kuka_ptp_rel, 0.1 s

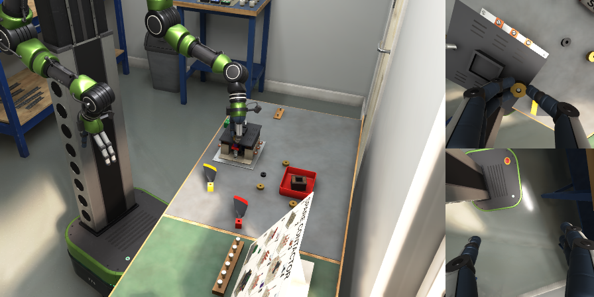R joints -7 -31 106 6 -112 11, 175 -201 888, 4 -1 -100, 100 -5 4, 126, tips 0 -75 146, 12 74 147, -12 74 147. L joints 3 -2 78 33 -55 117, 471 199 861, -4 5 -100, 70 -71 -6, 16, tips 0 17 144, 12 -16 146, -12 -16 146. Torso joints 840. Base. Camera 1188 -874 1732, -48 66 -58, 80 60 2

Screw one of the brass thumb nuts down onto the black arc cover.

L: PTP_REL {A1 0.23, A2 2.12, A3 -2.48, A4 -0.26, A5 -7.63, A6 -10.50}
L: GRIP(1.2)
